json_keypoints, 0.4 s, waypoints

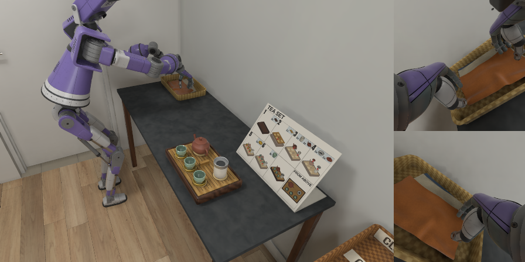R 634 6 818, -14 0 -99, 99 0 -14, 41, tips 15 19 125, 21 75 126, 4 75 126, -13 75 122. L 586 188 854, 0 0 -100, -100 0 0, 30, tips 15 -24 125, 21 -69 126, 4 -69 125, -12 -70 121. Base. Camera -65 -1518 1636, 38 72 -59, 89 -45 3
{"right": {"points": [651.0, 6.4, 936.8, 603.9, 6.3, 822.3, 664.3, 6.1, 813.7], "thumb": [15.2, 18.7, 124.8], "index": [20.8, 74.9, 125.8], "middle": [3.8, 74.6, 125.7], "ring": [-12.9, 75.4, 121.8]}, "left": {"points": [586.3, 187.8, 974.4, 561.1, 188.2, 854.5, 610.9, 188.1, 854.3], "thumb": [14.7, -24.2, 124.6], "index": [21.0, -68.9, 125.6], "middle": [3.9, -69.0, 125.3], "ring": [-12.3, -69.8, 121.4]}, "base": [0.0, 0.0, 0.000]}

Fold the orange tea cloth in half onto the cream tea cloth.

{"right": {"points": [650.7, 6.4, 932.9, 603.7, 6.4, 818.3, 664.5, 6.1, 809.8], "thumb": [15.3, 18.4, 124.8], "index": [20.8, 75.1, 125.8], "middle": [3.8, 74.2, 124.8], "ring": [-12.9, 75.2, 121.7]}, "left": {"points": [589.9, 186.8, 972.4, 564.5, 186.4, 852.5, 614.6, 186.3, 852.3], "thumb": [14.7, -23.9, 124.7], "index": [21.0, -69.1, 125.6], "middle": [3.9, -69.4, 124.8], "ring": [-12.3, -69.7, 121.5]}, "base": [0.1, -0.1, 0.000]}
